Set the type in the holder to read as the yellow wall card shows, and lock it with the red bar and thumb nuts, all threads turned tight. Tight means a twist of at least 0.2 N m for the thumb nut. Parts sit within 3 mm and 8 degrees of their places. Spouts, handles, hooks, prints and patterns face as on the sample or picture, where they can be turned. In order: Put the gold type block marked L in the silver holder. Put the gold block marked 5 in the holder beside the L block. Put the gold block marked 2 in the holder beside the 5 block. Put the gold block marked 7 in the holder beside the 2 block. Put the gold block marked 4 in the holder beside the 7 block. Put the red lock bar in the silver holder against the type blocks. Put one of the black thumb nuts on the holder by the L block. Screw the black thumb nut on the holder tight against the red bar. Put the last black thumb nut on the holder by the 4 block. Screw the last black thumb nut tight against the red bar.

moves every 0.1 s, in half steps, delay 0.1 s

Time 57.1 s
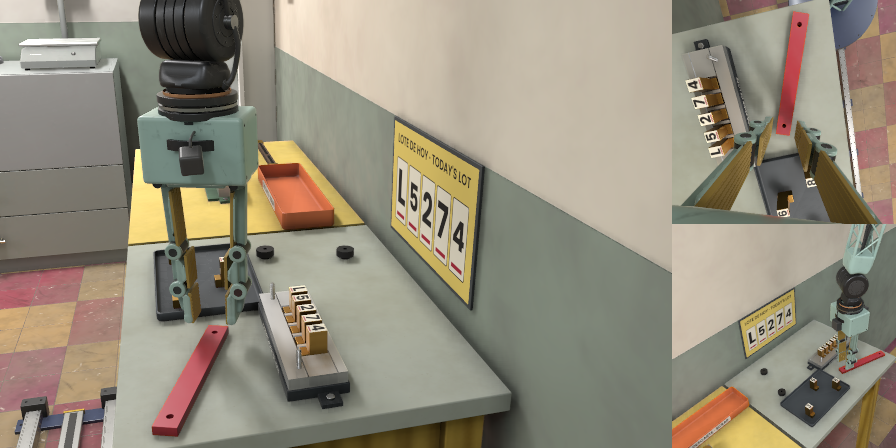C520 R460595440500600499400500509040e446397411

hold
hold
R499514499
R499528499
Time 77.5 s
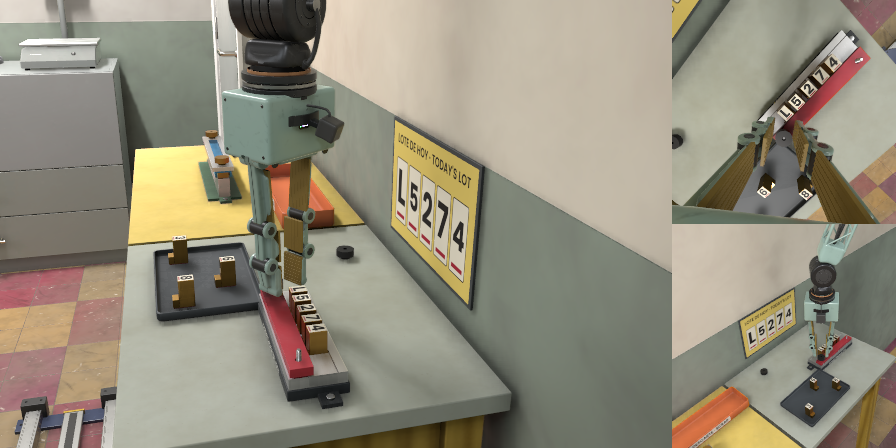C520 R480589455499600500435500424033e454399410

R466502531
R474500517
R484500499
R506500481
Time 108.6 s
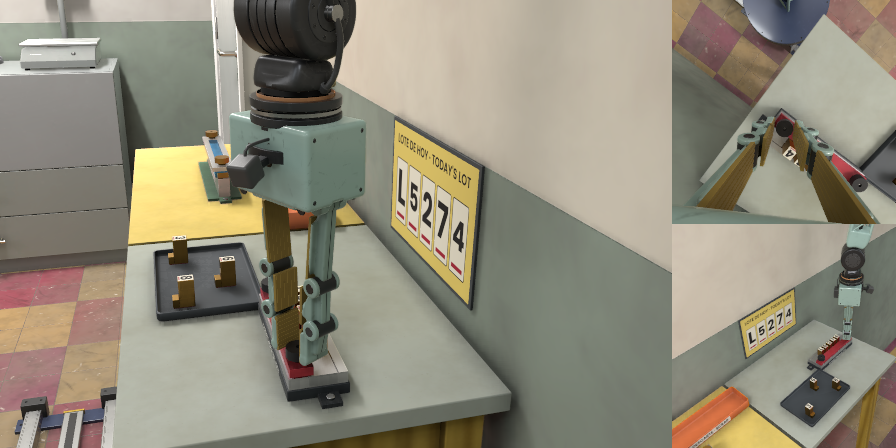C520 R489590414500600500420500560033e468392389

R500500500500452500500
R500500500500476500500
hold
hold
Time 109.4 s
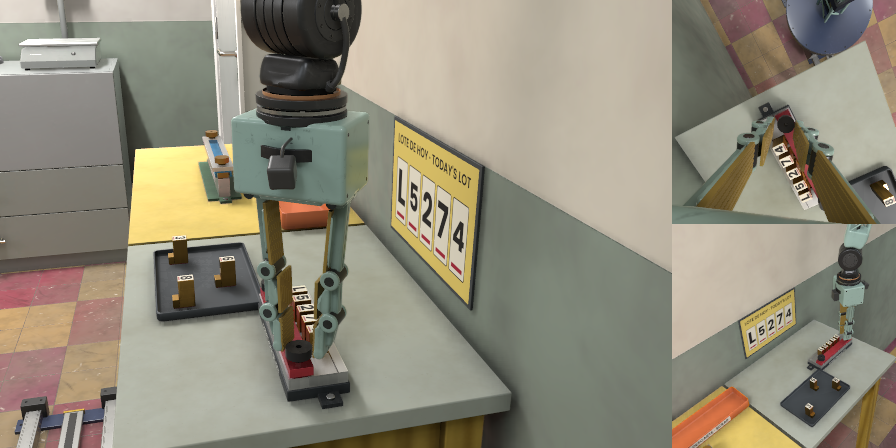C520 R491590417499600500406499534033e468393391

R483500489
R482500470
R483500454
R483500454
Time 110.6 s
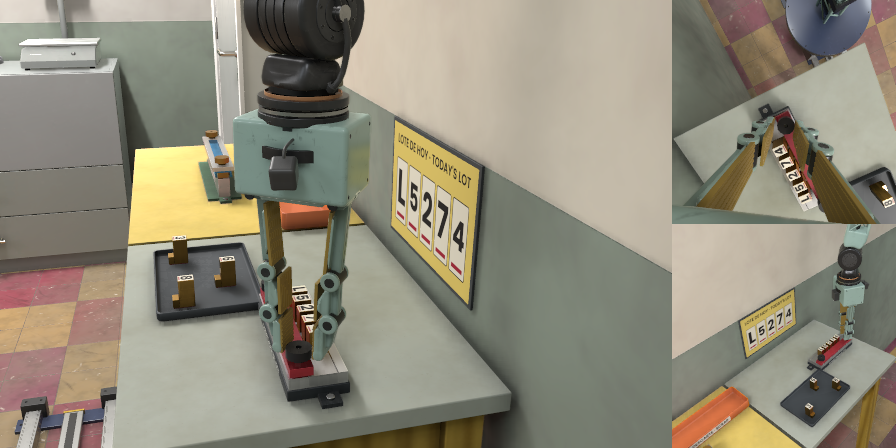C520 R490590416498600499406499533034e468392390

hold
R500500494
R492500485
R489498482
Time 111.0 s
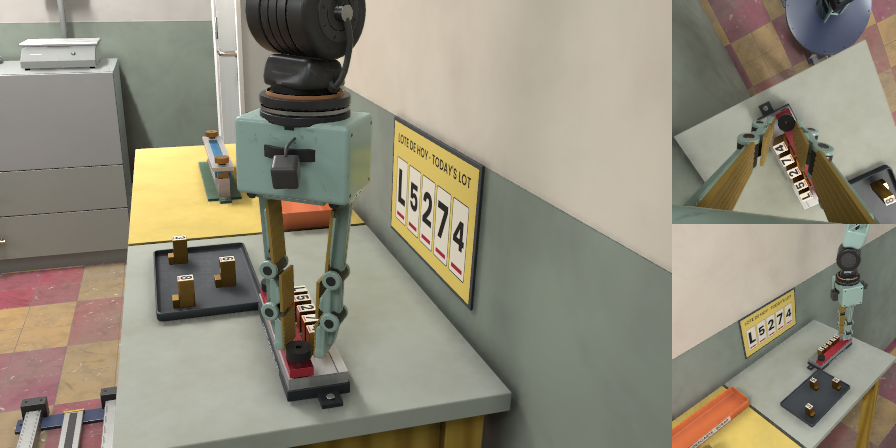C520 R490590416499600500406499534033e468392390

hold
hold
hold
hold
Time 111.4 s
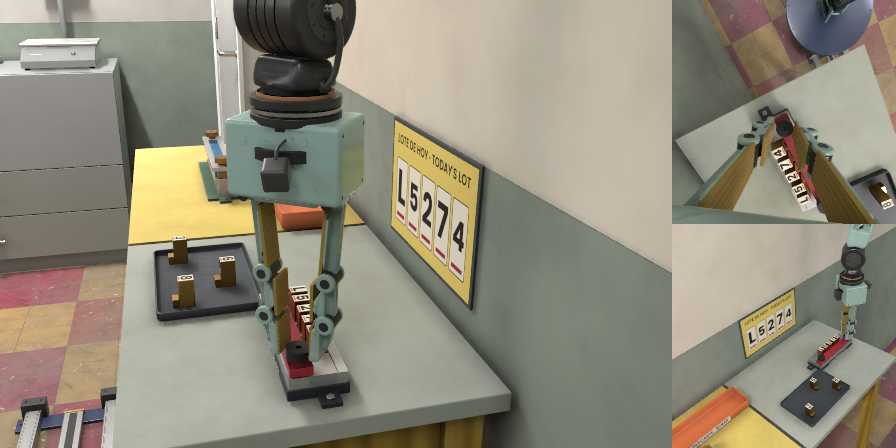C520 R489589414500600500406500534033e468391389

R500500500500500500491
hold
hold
R500502500
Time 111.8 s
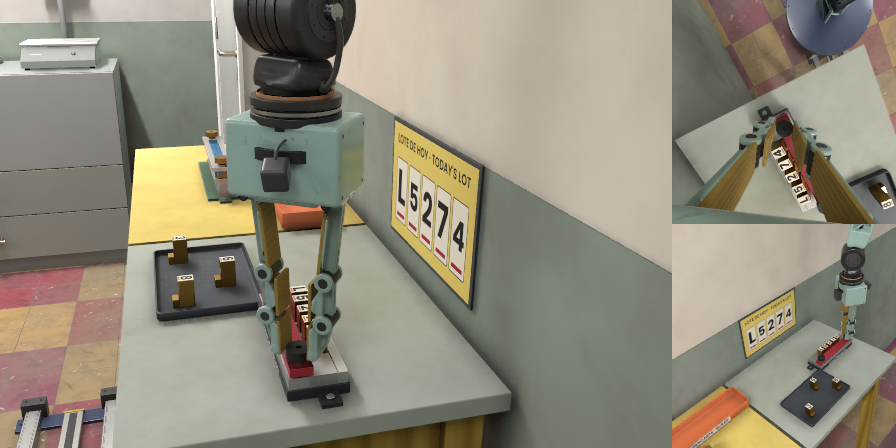C520 R489589414500600500406500534027e468391389

hold
hold
R503502500500520500496
R503502500500540500500
R503502500500552500500
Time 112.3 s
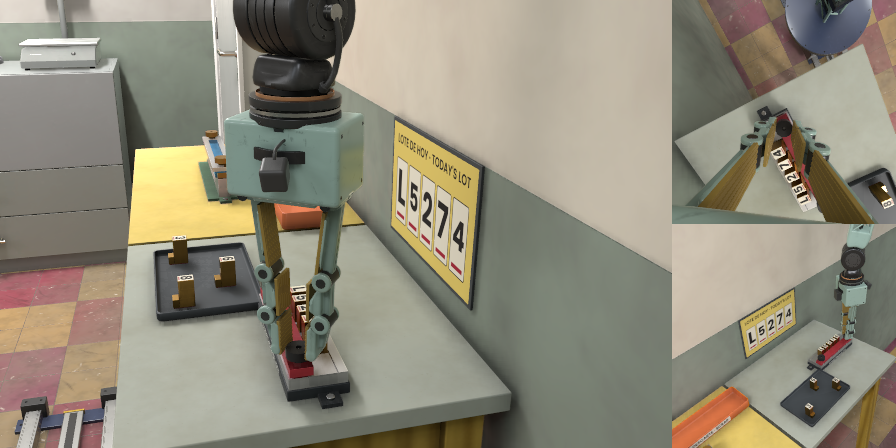C520 R489589414500600500407499538027e468391389

R503502500500554500500
R503502500500548500500
R503502500500538500500
R503502500500524500500
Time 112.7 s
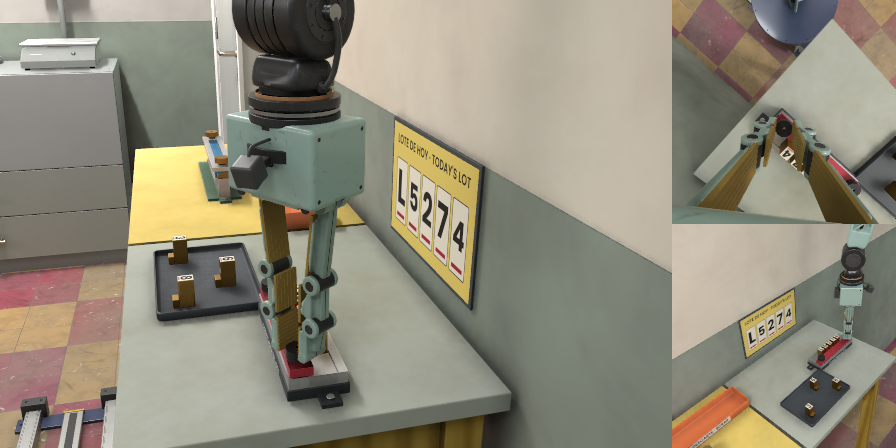C520 R489589414500600500426500567027e468391389

hold
hold
hold
R500500500500500500500
hold
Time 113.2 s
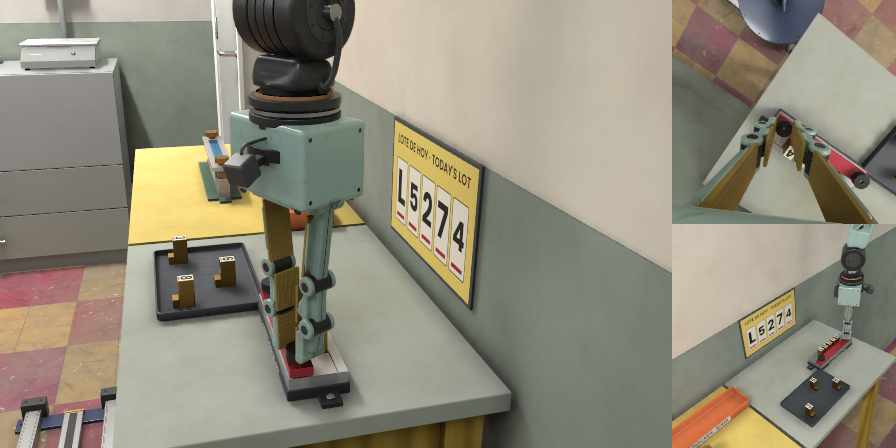C520 R489589414500600500433499574027e468391389

hold
hold
R501500499500500500510
R503500500500502500506
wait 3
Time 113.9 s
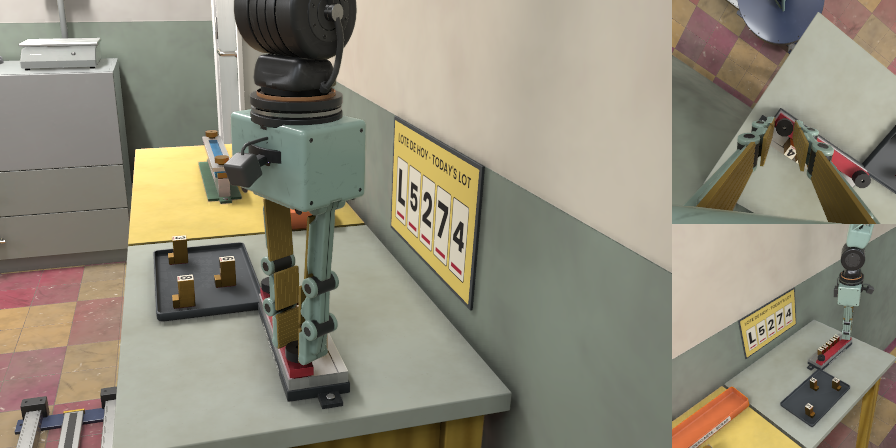C520 R489589414500600500433499575033e468391389

hold
R500488500
R500472500
R500450500
R500434500500500500527
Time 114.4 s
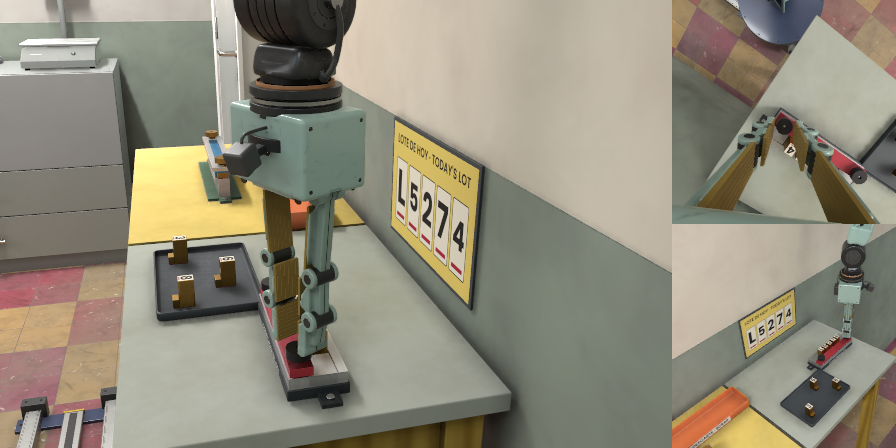C520 R489584414500600501433499575033e465387386

R500418500
R500412500
R500418500
R500432500
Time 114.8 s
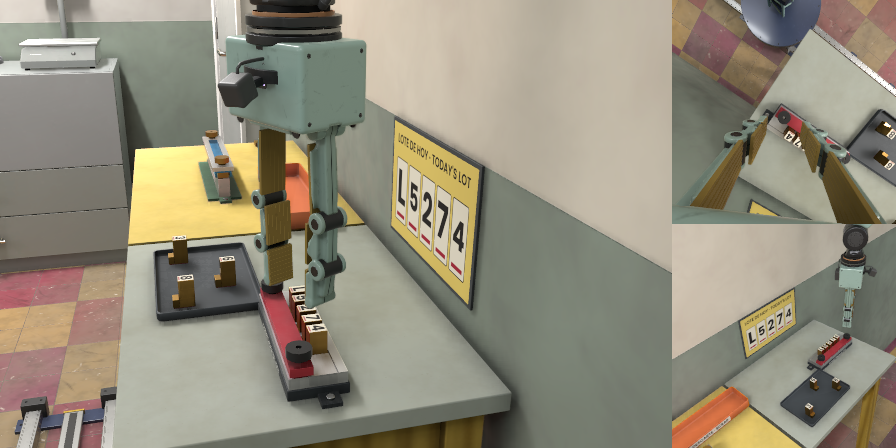C520 R489567414500600501433499575060e454376374

R500452500
R501470501
R500486500
hold
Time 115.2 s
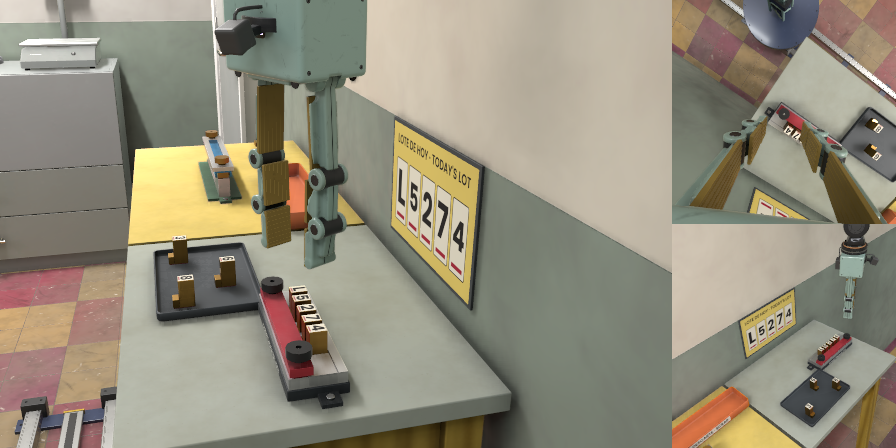C520 R489559414500600501433499575060e450373369

hold
hold
hold
hold
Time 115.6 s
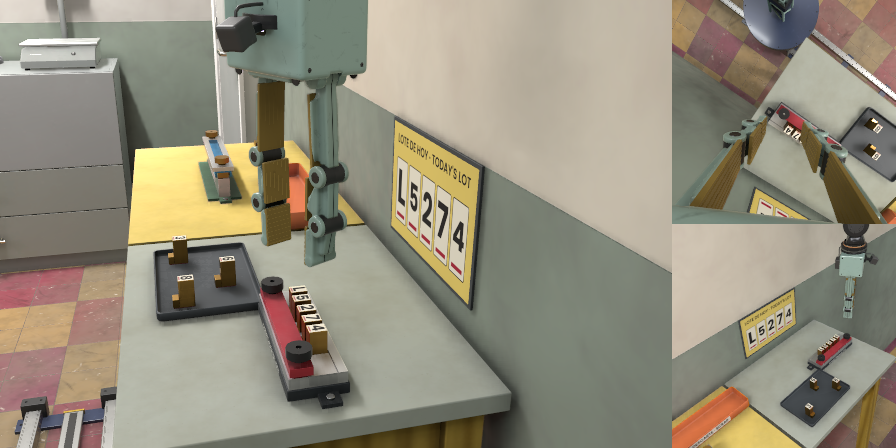C520 R489559414500600500433499575060e450373369

hold
hold
hold
hold
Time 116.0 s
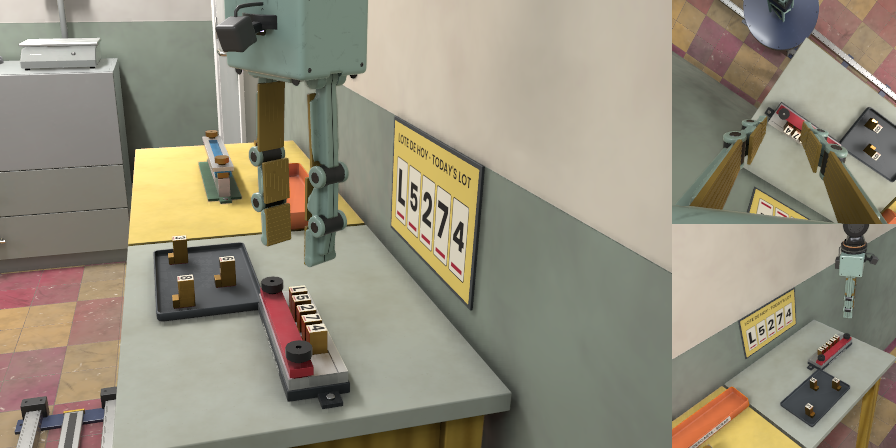C520 R489559414500600500433499575060e450373369

hold
hold
hold
hold
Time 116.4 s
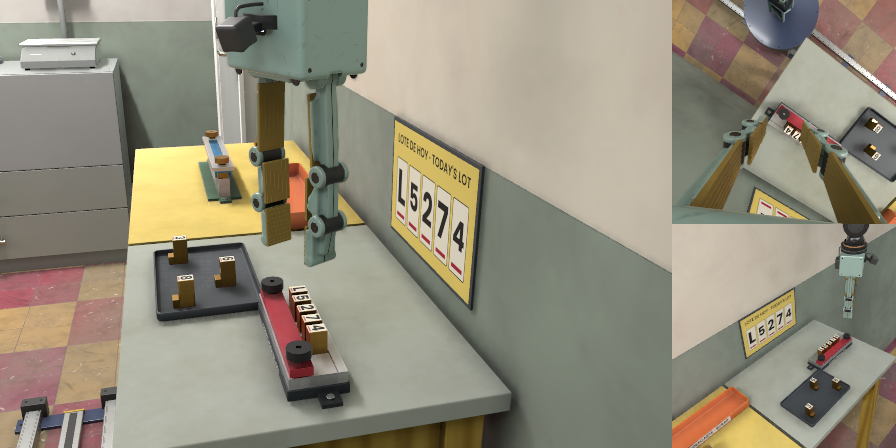C520 R489559414500600500433499575060e450373369

done
